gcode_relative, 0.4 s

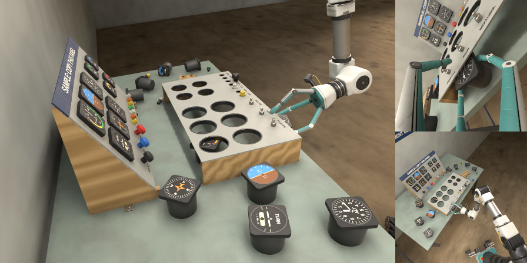R 240 -762 877, 55 -78 -29, -17 24 -96, 76, tips 0 -34 199, 43 23 200, -43 24 200. Base. Camera 1128 -684 1392, -79 -31 -53, -32 94 -8

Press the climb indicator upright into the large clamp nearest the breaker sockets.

G91 G1 X-1.2 Y1.2 Z-0.5 A0.0 B0.0 C0.0 S39.5
M100 (thumb) 0.0 21.4 -5.8
M100 (index) -28.2 -17.1 -9.9
M100 (middle) 28.4 -16.8 -9.9
